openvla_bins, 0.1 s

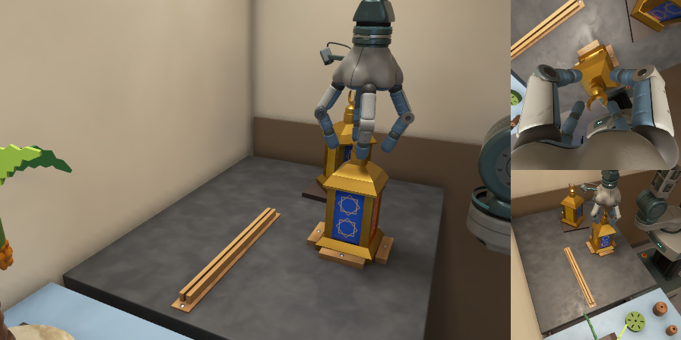R 181 -50 702, -2 93 36, 99 7 -15, 70, tips 0 -44 157, 45 0 157, 0 45 157, -44 0 157. Base. Camera 414, 1 -93 -36

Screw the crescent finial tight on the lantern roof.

128 119 125 128 128 128 111 128 128 128 128 128 128 128 128 128 128 128 128 128 128 128
